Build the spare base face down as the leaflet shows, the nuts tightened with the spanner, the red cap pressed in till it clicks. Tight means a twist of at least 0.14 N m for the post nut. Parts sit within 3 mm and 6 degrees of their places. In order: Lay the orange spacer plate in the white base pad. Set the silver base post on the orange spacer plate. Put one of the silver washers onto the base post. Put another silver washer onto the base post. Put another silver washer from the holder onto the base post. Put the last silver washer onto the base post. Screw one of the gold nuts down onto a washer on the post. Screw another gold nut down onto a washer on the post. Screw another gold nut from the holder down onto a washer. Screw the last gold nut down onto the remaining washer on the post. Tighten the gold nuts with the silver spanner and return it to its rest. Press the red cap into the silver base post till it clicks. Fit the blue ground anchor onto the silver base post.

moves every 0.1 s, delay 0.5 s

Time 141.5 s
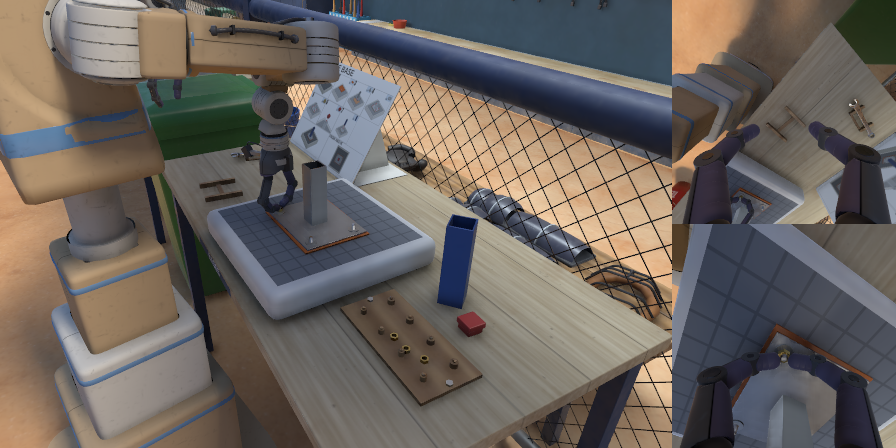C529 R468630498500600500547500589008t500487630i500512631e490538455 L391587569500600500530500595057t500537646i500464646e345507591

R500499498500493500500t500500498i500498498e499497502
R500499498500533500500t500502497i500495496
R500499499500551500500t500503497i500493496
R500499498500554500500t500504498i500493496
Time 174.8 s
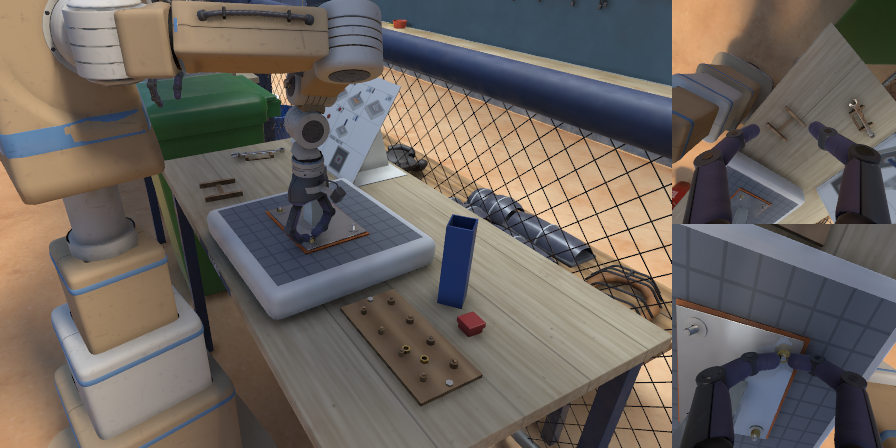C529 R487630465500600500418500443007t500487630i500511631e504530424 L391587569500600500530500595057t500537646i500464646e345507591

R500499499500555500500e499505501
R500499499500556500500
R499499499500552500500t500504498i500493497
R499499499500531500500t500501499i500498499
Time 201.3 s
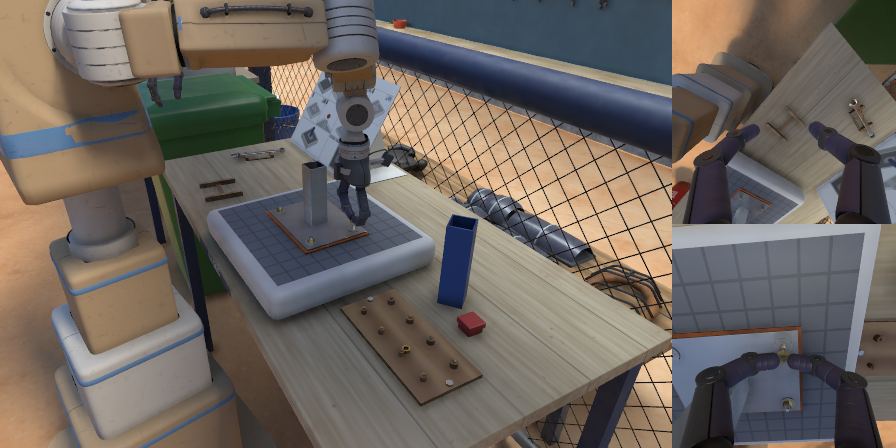C529 R508626478500600500542500409007t500487630i500511630e502527432 L391587569500600500530500595057t500537646i500464646e345507591

hold
R499499499
R499500500
R499501500
R500502499
R500503499
R499503499
R499503499
R499503499
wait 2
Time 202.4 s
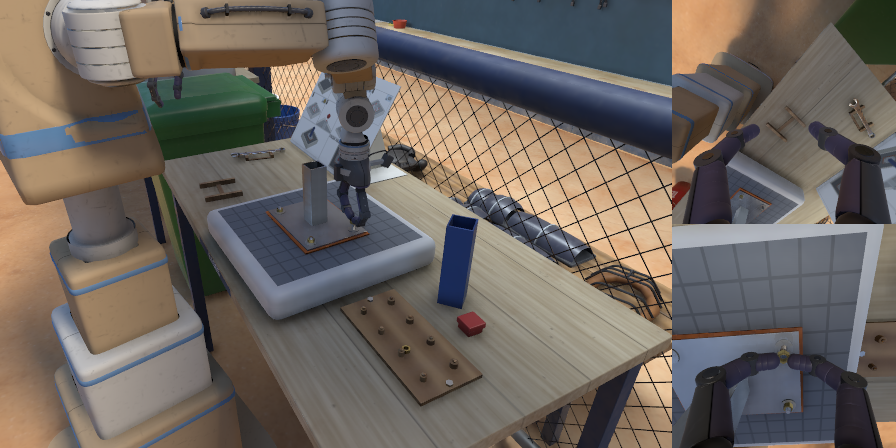C529 R509627478500600500542500409007t500487630i500511630e502527432 L391587569500600500530500595057t500537646i500464646e345507591

hold
R499499499500523500500
R499500499500546500500
R499500499500554500500
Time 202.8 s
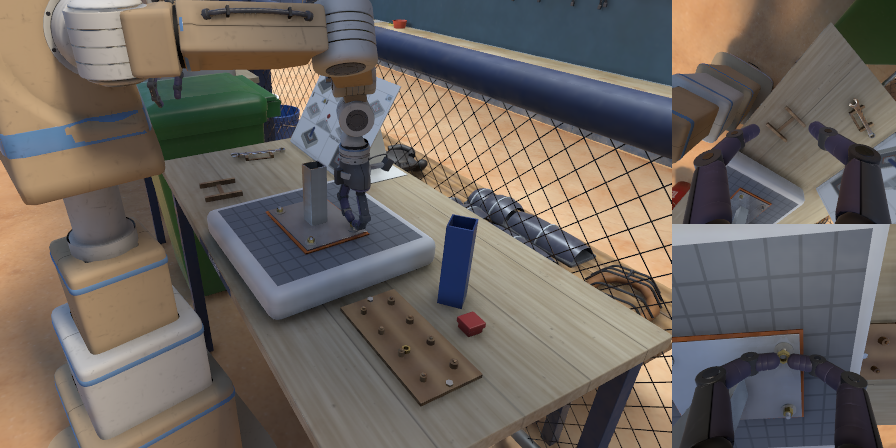C529 R509629478500600500542500409007t500487630i500511630e502529433 L391587569500600500530500595057t500537646i500464646e345507591

R500499499500555500500e499507500
R500499499500555500500
R500499499500556500500
R500499499500555500500
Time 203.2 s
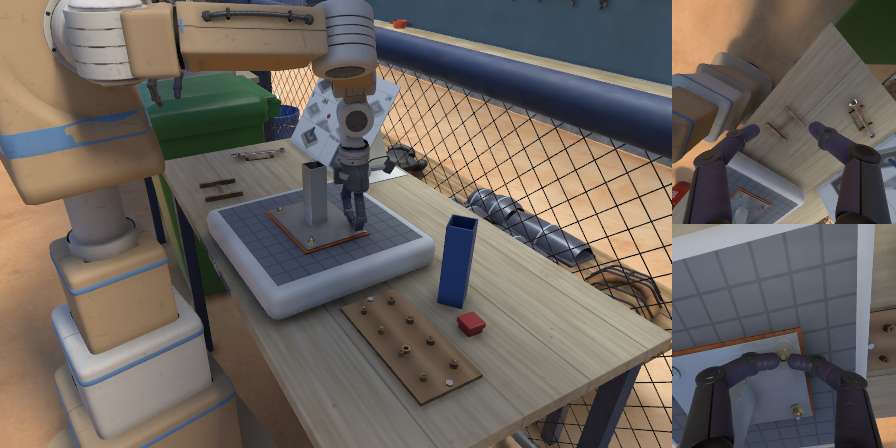C529 R509629478500600500519500402007t500487630i500511630e502530433 L391587569500600500530500595057t500537646i500464646e345507591

R500499499500555500500
R501499498500554500500
R501499498500550500500t500503498i500494496e500502503
R500499498500531500500t500501500i500497499
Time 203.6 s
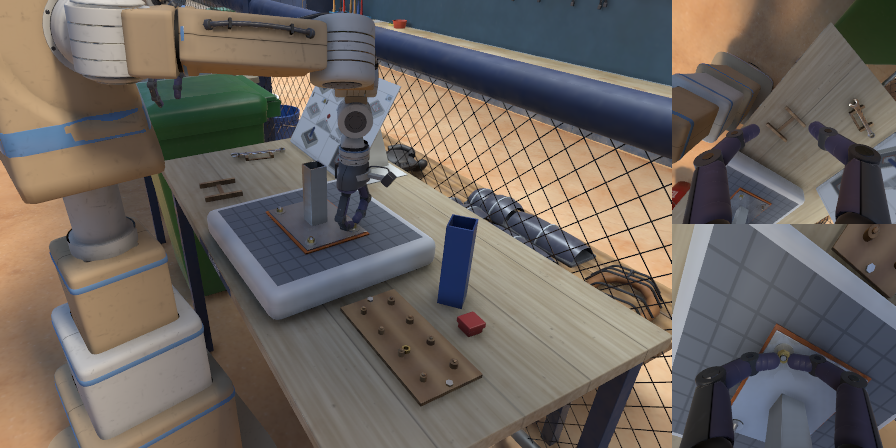C529 R508629478500600500433500426007t500487630i500511630e502535431 L391587569500600500530500595057t500537646i500464646e345507591

R500499497500507500500t500499500i500501500
R500499497500478500500t500496500i500503500
R500499498500456500500
R499499499500447500500
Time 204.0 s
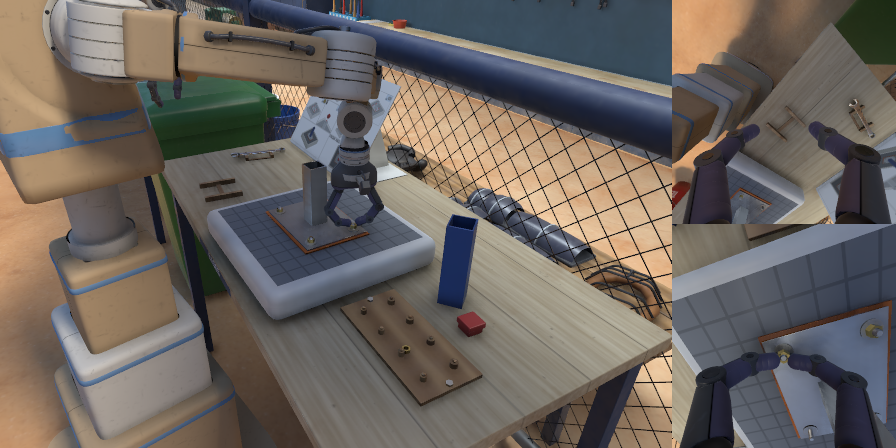C529 R509629478500600500401500488007t500488630i500512630e502538430 L391587569500600500530500595057t500537646i500464646e345507591

R498499499500446500500e499488506
R499498500500444500500i500501500
R499498500500445500500
R499499498500445500500
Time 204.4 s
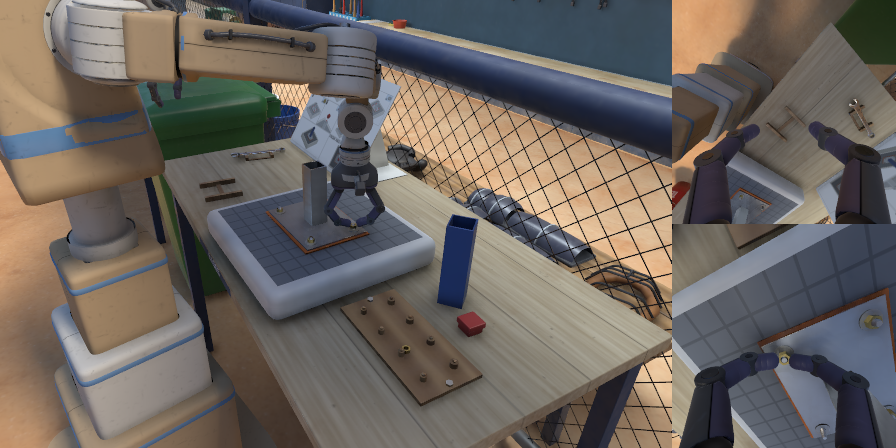C529 R509629478500600500402500482011t500486630i500513630e502537430 L391587569500600500530500595057t500537646i500464646e345508591

R499498499501446500500t500505500i500495500
R499499499501446500500
R499499499500450500500t500505500
R500499498500468500500t500499500
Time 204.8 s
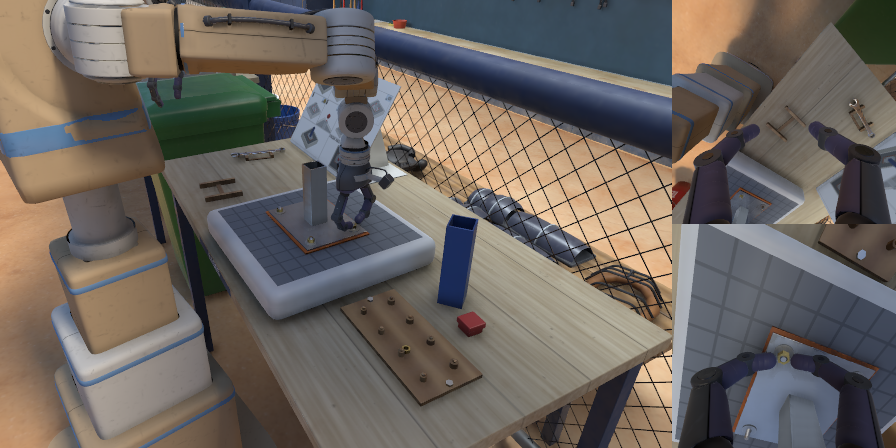C529 R509629478500600500446500416014t500484630i500515630e502532432 L391587569500600500530500595057t500537646i500464646e345507591

R500499498500494500500t500501498i500497498
R499499498500522500500t500502498i500495497
R499499499500543500500
R499499499500553500500t500504498i500494497
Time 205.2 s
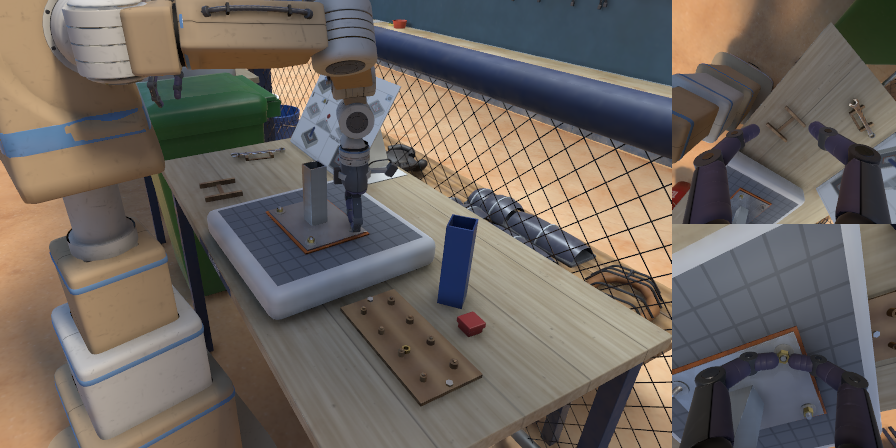C529 R509629478500600500533500406008t500487630i500512631e502527434 L391587569500600500530500595057t500537646i500464646e345507591

R500499499500555500500t500505498i500493497
R500499499500556500500i500493496
R500499499500556499500t500505498i500492496e499507499
R500499498500554500500t500505497
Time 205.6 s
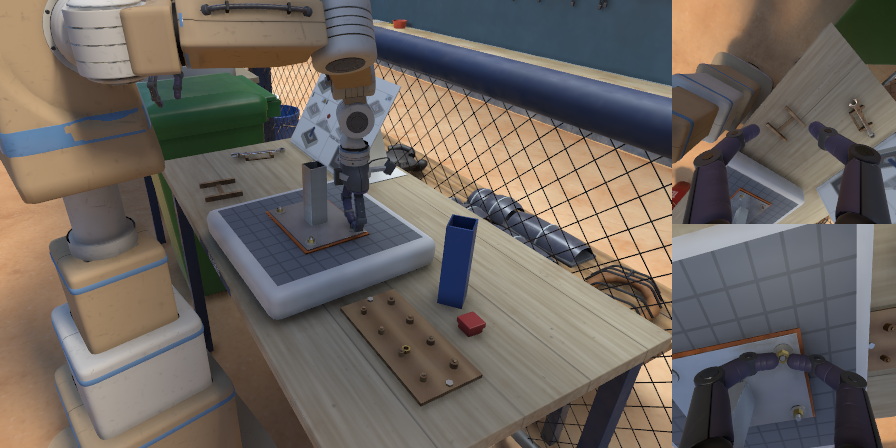C529 R509629478500600500519500402008t500486630i500511630e502528434 L391587569500600500530500595057t500537646i500464646e345507591

R500499498500555500500
R500499498500555500500
R500499498500551500500t500504498i500493497
R500499498500532500500t500501499i500498499
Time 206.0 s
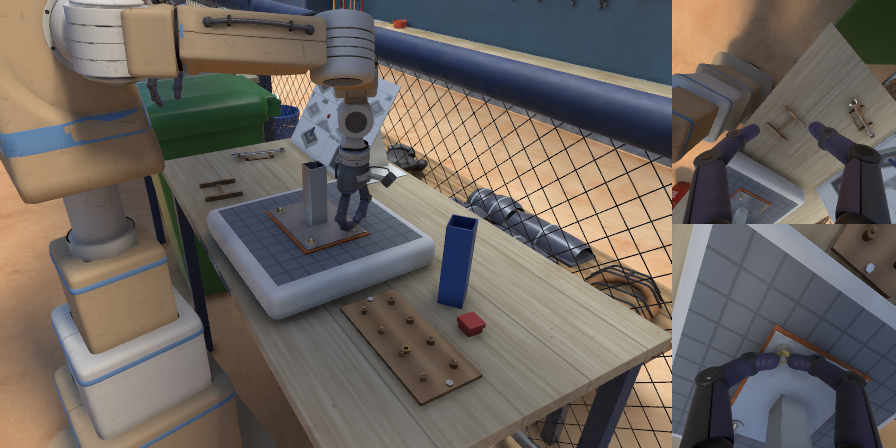C529 R509629478500600500441500420007t500487630i500511630e502533432 L391587569500600500530500595057t500537646i500464646e345507591

R500499498500507500500t500499500i500501500
R500499498500478500500t500496500i500503500
R500499498500456500500i500503500
R499499499500446500500t500498500
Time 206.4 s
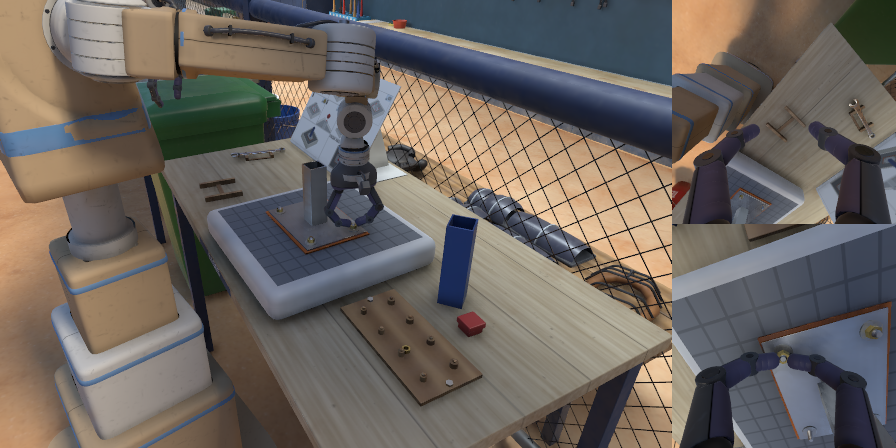C529 R508629478500600500401500488007t500487630i500511631e502536431 L391587569500600500530500595057t500537646i500464646e345507591

R499499500500444500500i500502500
R499499500500445500500e499488506
R499498499500446500500
R499498499500445500500
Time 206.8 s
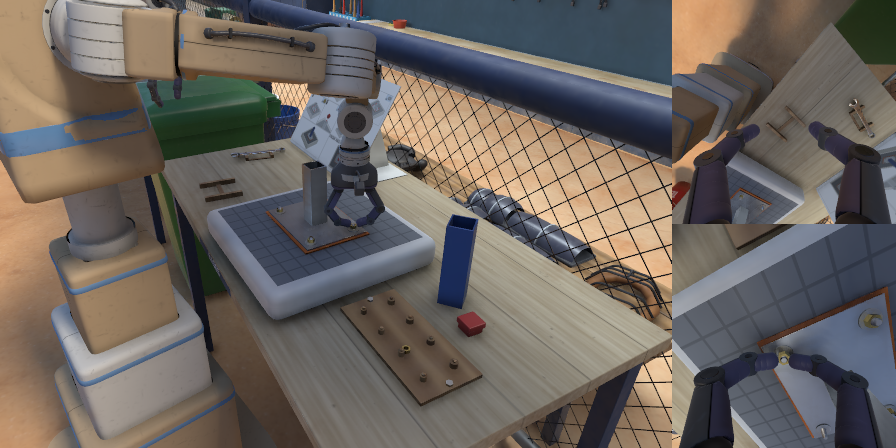C529 R509629478500600500401500484011t500485630i500513631e502537430 L391587569500600500530500595057t500537646i500464646e345507591

R499498499501445500500t500505500i500495500
R500499499501446500500
R500499499500450500500t500505500i500495500
R499499498500469500500t500499500i500499500
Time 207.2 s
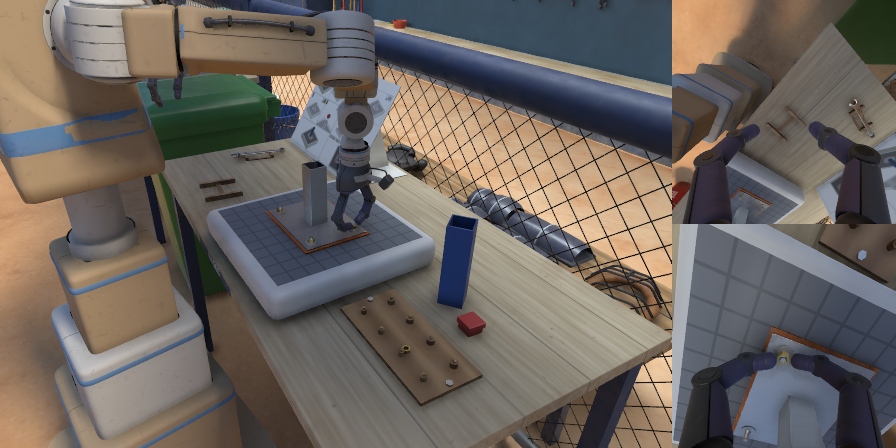C529 R509630478500600499454499411014t500484630i500515631e502532433 L391587569500600500530500595057t500537646i500464646e345507591

R499499498500494500500t500501498i500496497
R499499498500522500500t500502498i500495497
R499499499500543500500
R500499499500553500500t500504498i500494497
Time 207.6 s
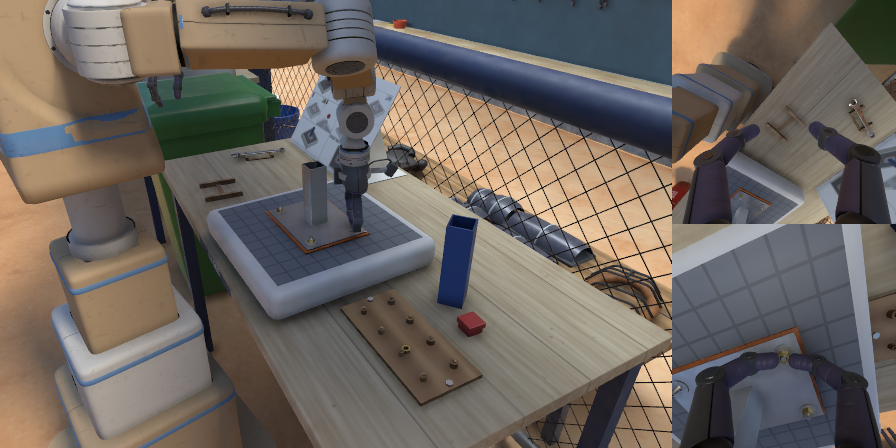C529 R509630478500600500524500403009t500487630i500512631e502528434 L391587569500600500530500595057t500537646i500464646e345507591

R500499499500556500500t500505498i500493497e500510500
R499499499500554500500i500492496
R500499498500554500500t500505497
R500499498500556500500
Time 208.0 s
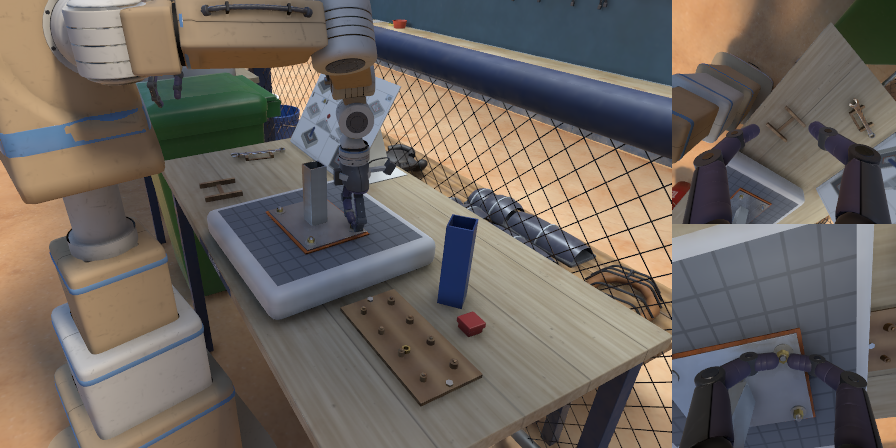C529 R509629478500600500520500402008t500487630i500511631e502528434 L391587569500600500530500595057t500537646i500464646e345507591

R500499498500556499500
R500499498500555500500
R500499498500551500500
R500499498500532500500
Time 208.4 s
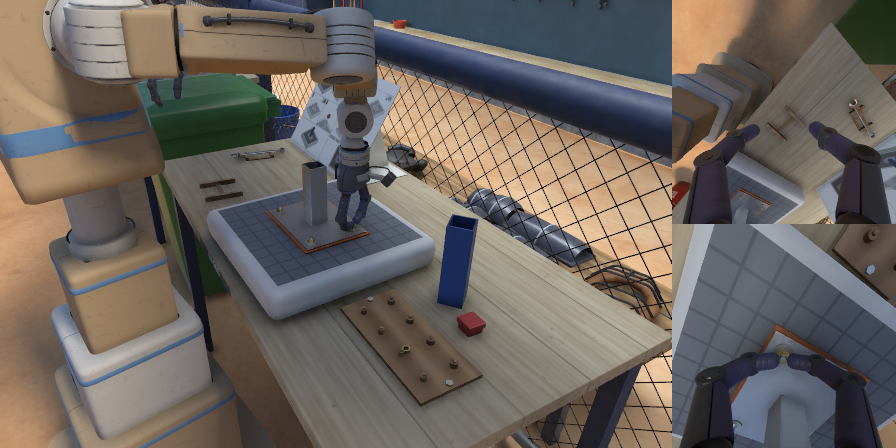C529 R509629478500600500441500419007t500487630i500511631e502532432 L391587569500600500530500595057t500537646i500464646e345507591

hold
hold
R500499498500500500500
hold
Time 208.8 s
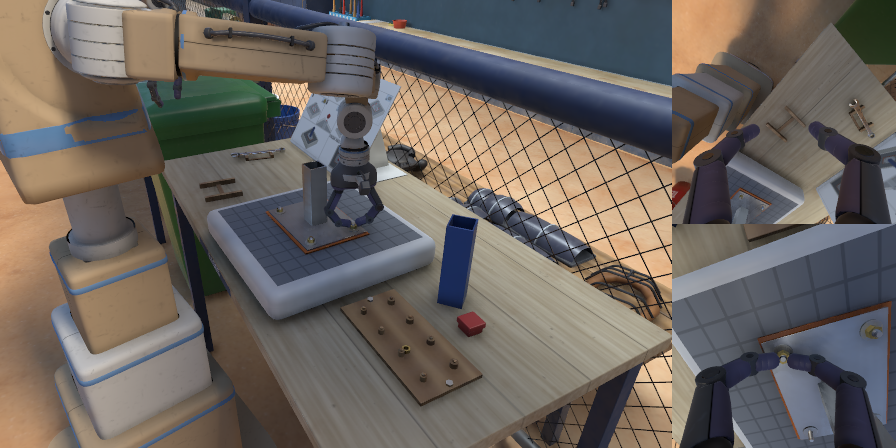C529 R508629478500600500401500489007t500487630i500511631e502537430 L391587569500600500530500595057t500537646i500464646e345507591

hold
Rt500504498i500493496
R500499498500494500500t500501499i500498499
R500499498500475500500t500499500i500501500e500493504
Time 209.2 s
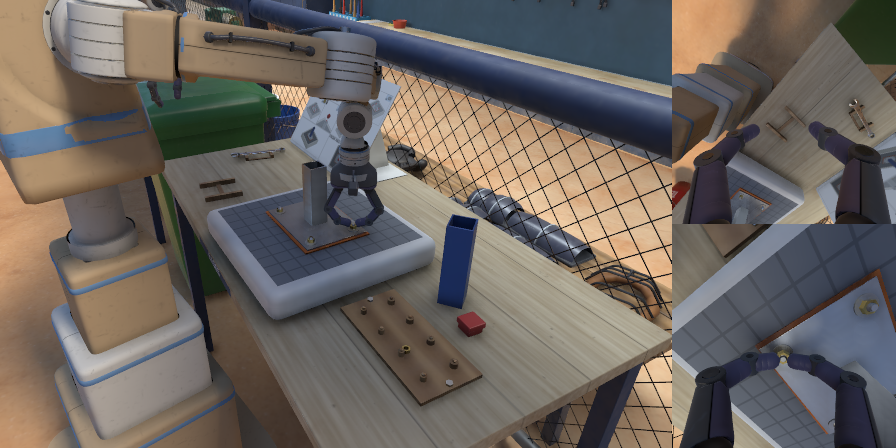C529 R508630478500600500400500508007t500487630i500511631e502538430 L391587569500600500530500595057t500537646i500464646e345507591

R500499498500455500500t500496500i500503500
R499499499500447500500i500503500
R499499499500445500500t500498500
R499498499501446500500i500502500
R499498499501445500500
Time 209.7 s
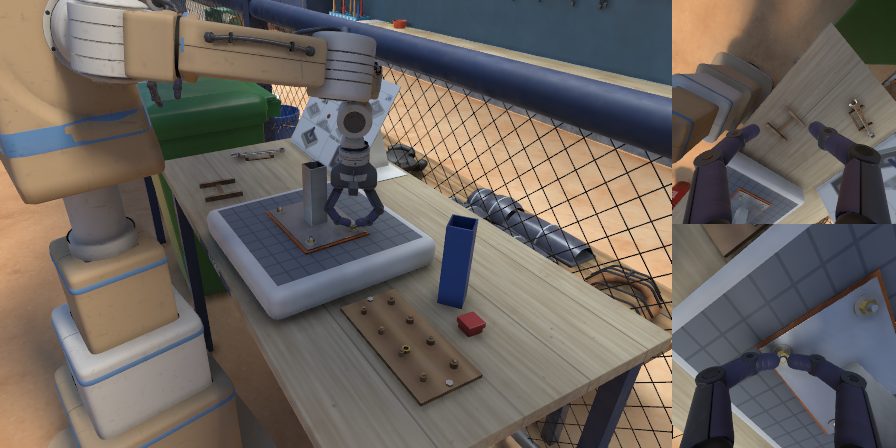C529 R508630478499600500400499505007t500487630i500511631e502538430 L391587569500600500530500595057t500537646i500464646e345507591

R500499499500445500500
R500499499500445500500t500506500i500495500e498488508
R499498499500445500500
R499498499500450500500t500502500i500495500
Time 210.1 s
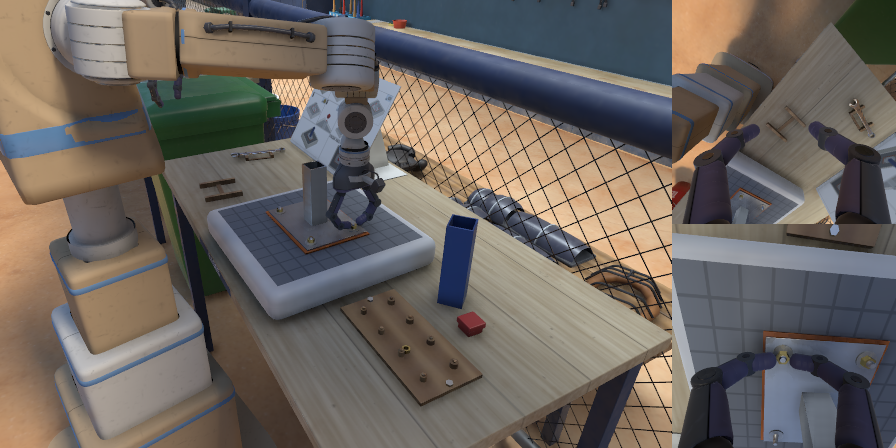C529 R509630478500600499423499437014t500484630i500514631e502534432 L391587569500600500530500595057t500537646i500464646e345507591

R499499498500470500500t500500499i500499499
R499499498501493500500t500502498i500496497
R499499499501521500500t500504497i500494496
R500499499500543500500t500505497i500492496
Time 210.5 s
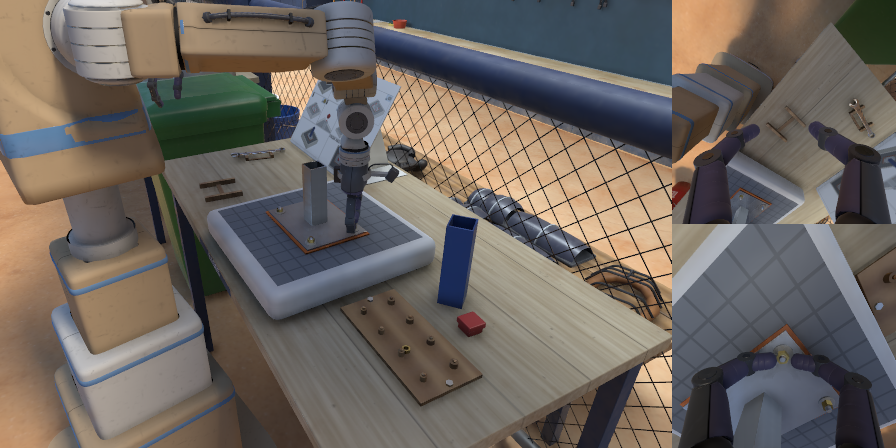C529 R509630478500600500494500400013t500485630i500514631e502530433 L391587569500600500530500595057t500537646i500464646e345507591

R500499499500552500500
R500499499500555500500t500506497
R499499499500555500500i500492496
R499499499500555500500
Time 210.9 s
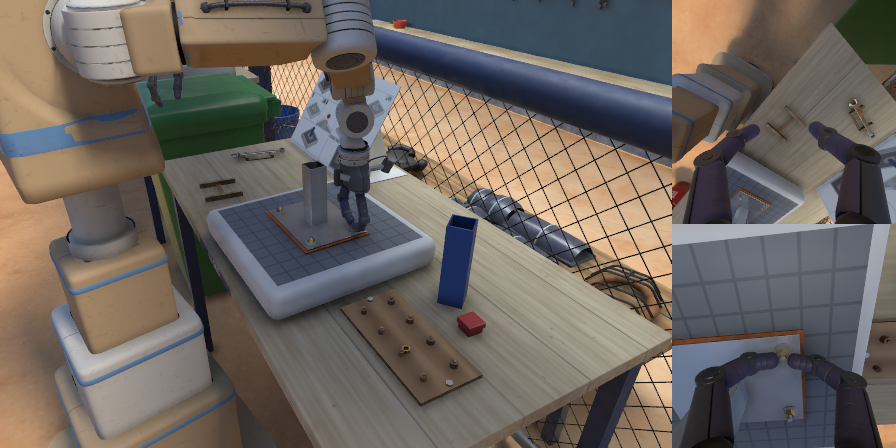C529 R509630478500600500539500408008t500486630i500511631e502527434 L391587569500600500530500595057t500537646i500464646e345507591

R499499498500556500500
R500499498500554500500
R500499498500554500500e499507500
R500499498500551500500t500504498i500494497
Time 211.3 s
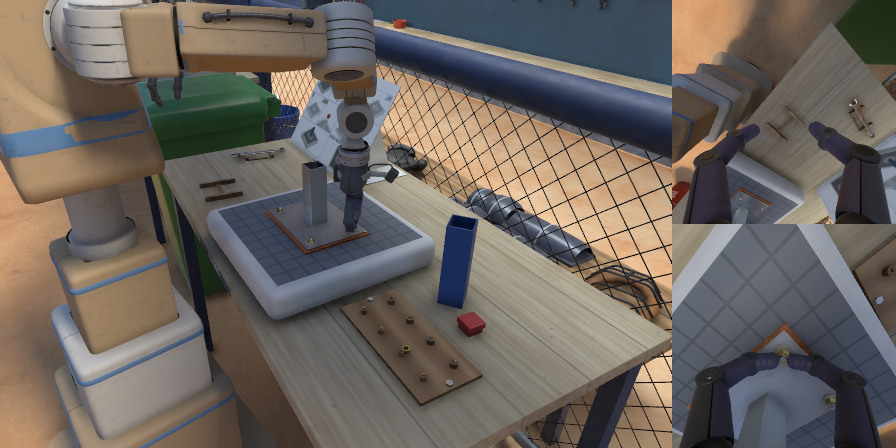C529 R509630478500600500468500405007t500487630i500511631e502531432 L391587569500600500530500595057t500537646i500464646e345507591

R500499498500532500500t500501499i500498499
R500499498500507500500t500499500i500501500
R500499498500478500500t500496500i500503500
R500499498500456500500i500503500
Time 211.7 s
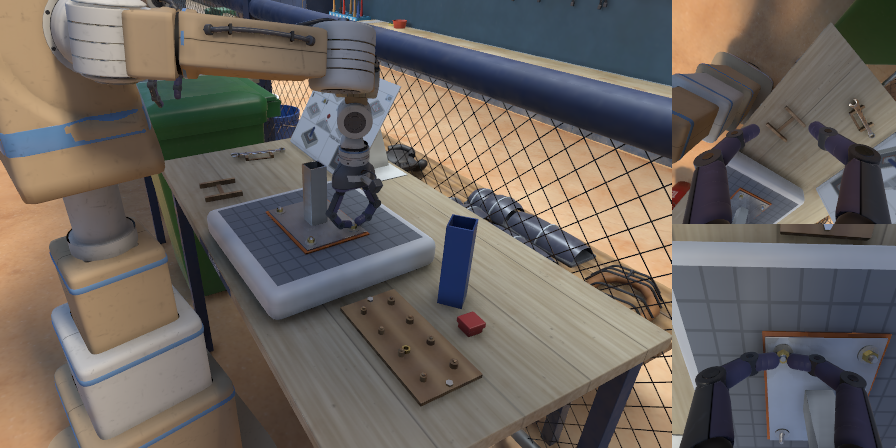C529 R508630478500600500405500469007t500487630i500511631e502536430 L391587569500600500530500595057t500537646i500464646e345507591

R499499499500447500500
R499498500500445500500i500502500
R499498500500445500500
R499499499500446500500t500501500e499488506
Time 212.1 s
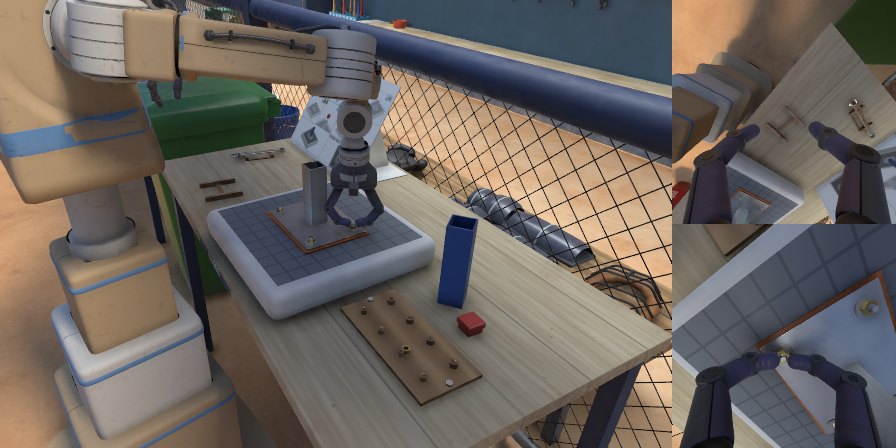C529 R509630478500600500400500505007t500487630i500511631e502538430 L391587569500600500530500595057t500537646i500464646e345507591

R499499499500446500500
R499498499500446500500t500506500i500495500
R499498499501446500500
R499499499501449500500t500505500i500494500
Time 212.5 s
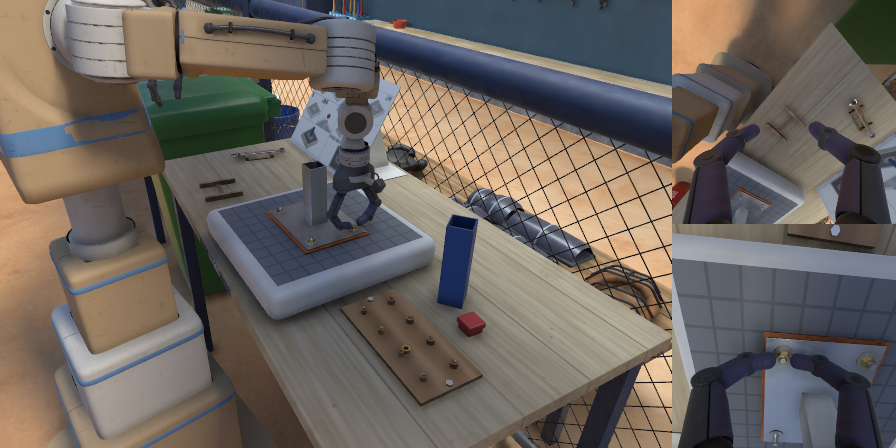C529 R509630478500600500430500429014t500483630i500515631e502533432 L391587569500600500530500595057t500537646i500464646e345507591

R500499498500468500500t500500499i500499499
R499499498500494500500t500501498i500496497
R499499498500522500500t500503497i500495496
R499499499500543500500i500495497
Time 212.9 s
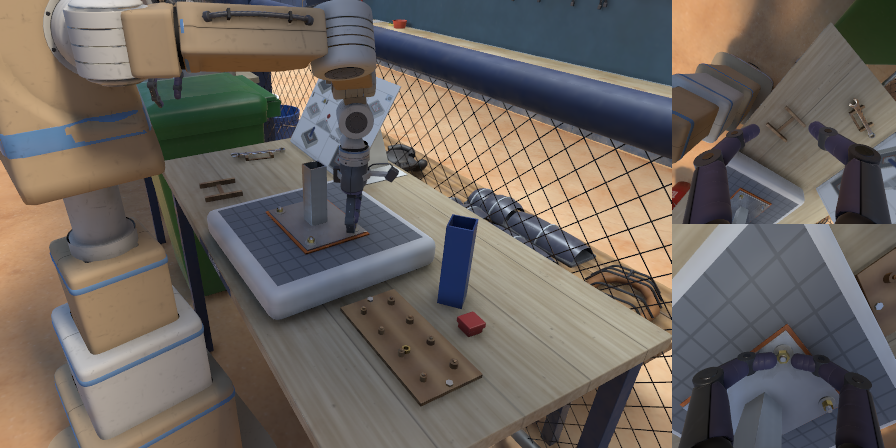C529 R509630478500600500504500400010t500486631i500513631e502528434 L391587569500600500530500595057t500537646i500464646e345507591

R500499499500553500500t500505498i500493497
R500499498500554500500t500505497i500493496
R499499498500556500500t500506497i500492496
R500499498500555500500
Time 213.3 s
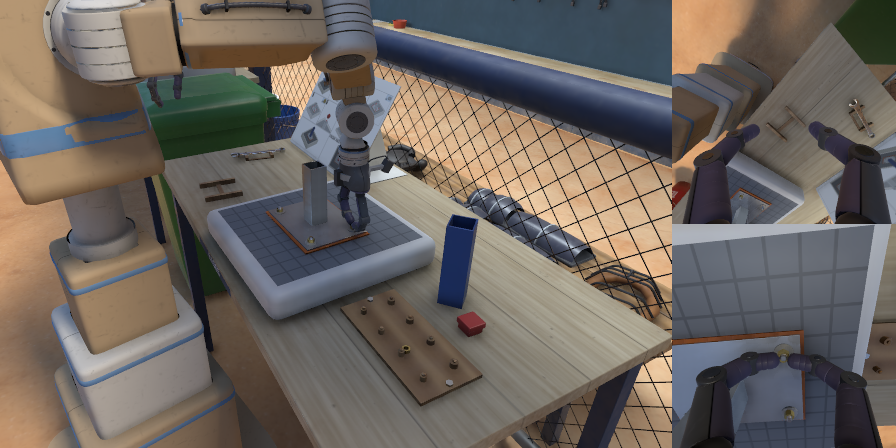C529 R509630478500600500539500408008t500487630i500511631e502527434 L391587569500600500530500595057t500537646i500464646e345507591

R500499498500556500500e499507499
R500499498500556500500
R500499498500554500500
R500499498500551500500t500504498i500493497
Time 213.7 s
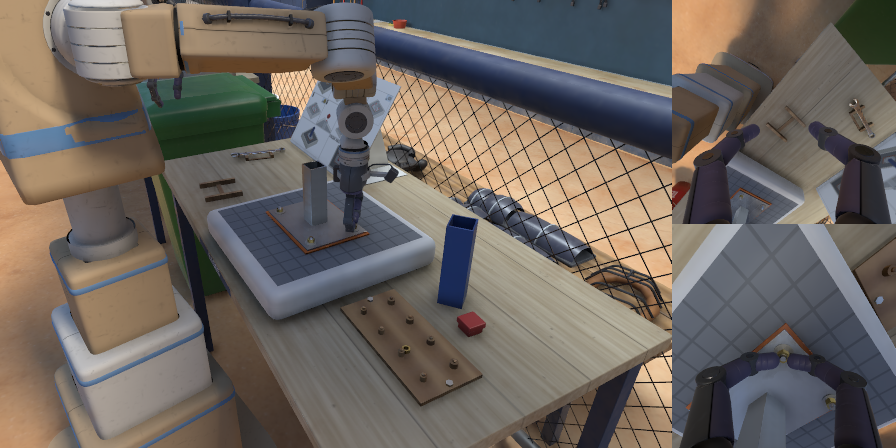C529 R508630478500600500469500405007t500487630i500511631e502532432 L391587569500600500530500595057t500537646i500464646e345507591

R500499498500531500500t500501499i500498499
R500499497500506500500t500499500i500501500
R500499497500478500500t500496500i500503500
R499499499500456500500i500504500
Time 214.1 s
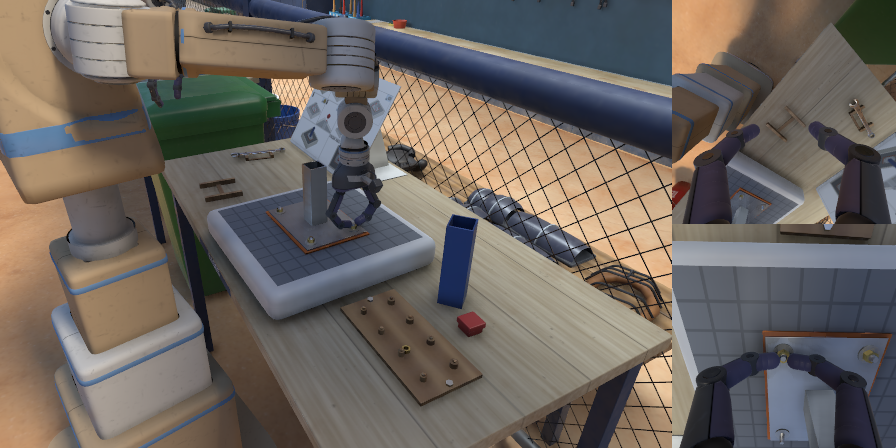C529 R508630478500600500408500460007t500487630i500511631e502535431 L391587569500600500530500595057t500537646i500464646e345507591

R499499500500446500500
R499499500500444500500
R499498500500446500500
R499498499501445500500e500486506
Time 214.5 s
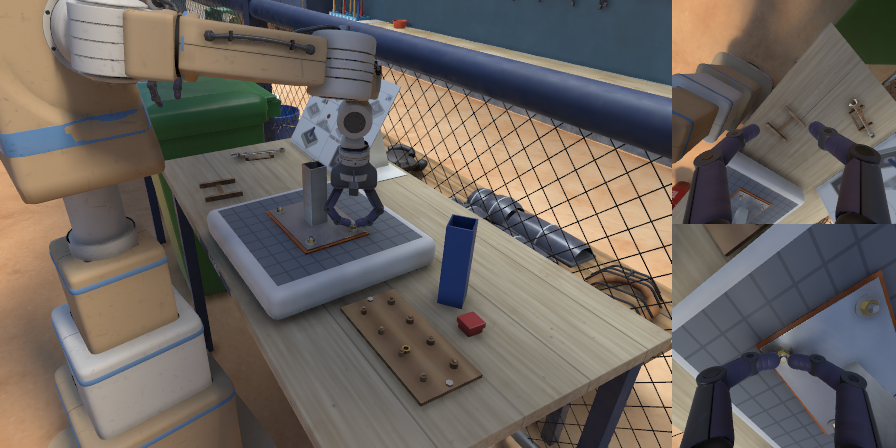C529 R509630478500600500400500501008t500487630i500512631e502537430 L391587569500600500530500595057t500537646i500464646e345507591

R499499498501446500500
R499498499500445500500t500507499i500494499
R499498499500445500500
R499499499500449500500t500506500
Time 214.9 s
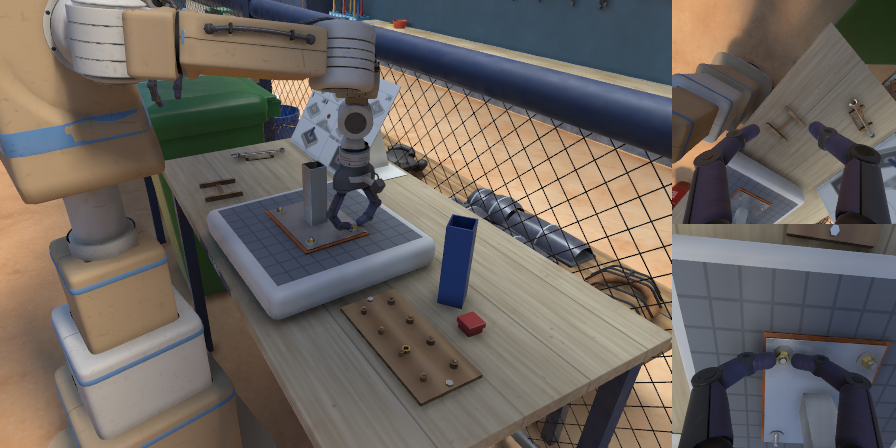C529 R509630478500600499430499429015t500484630i500515631e502534432 L391587569500600500530500595057t500537646i500464646e345507591

R500499498500469500500t500500499i500499499
R500499498500494500500t500502498i500496498
R500499498500521500500t500503497i500493496
R499499498500543500500t500505497i500492496
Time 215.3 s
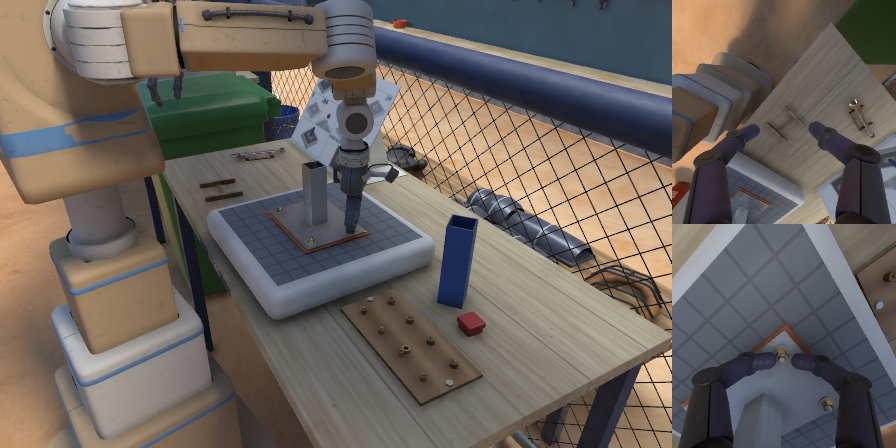C529 R509630478500600500504500400010t500486630i500513631e502528434 L391587569500600500530500595057t500537646i500464646e345507591

R499499498500553500500i500493496
R500499499500556500500t500506496i500492496
R500499499500555500500
R500499498500555499500
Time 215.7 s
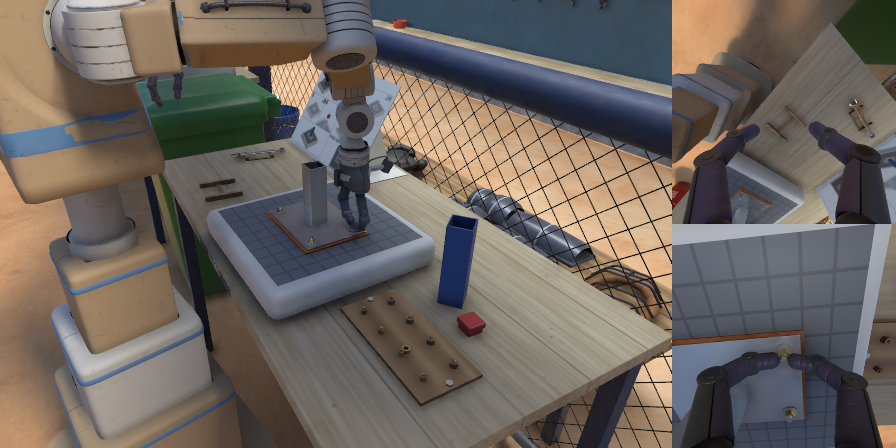C529 R509630478500600500535500406008t500487630i500511630e502528434 L391587569500600500530500595057t500537646i500464646e345507591

R500499498500556499500
R500499498500556500500
R500499498500556500500
R500499498500552500500
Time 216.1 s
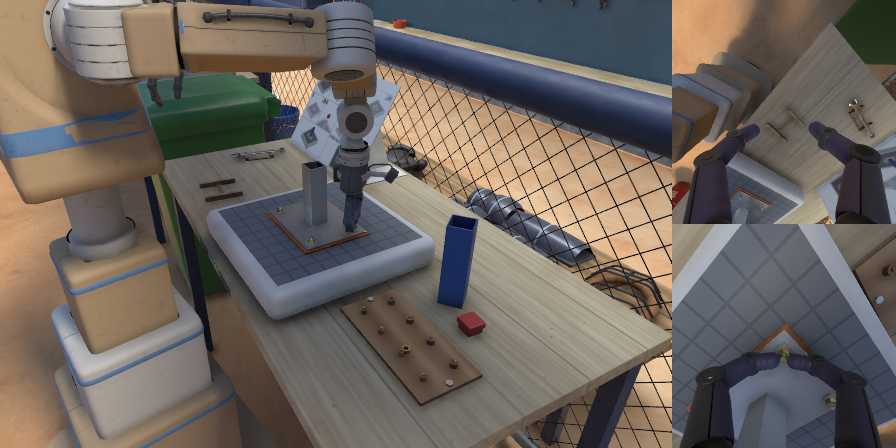C529 R508630478500600500468500405007t500487630i500511630e502531433 L391587569500600500530500595057t500537646i500464646e345507591

R500499498500532500500e499502500
hold
hold
hold
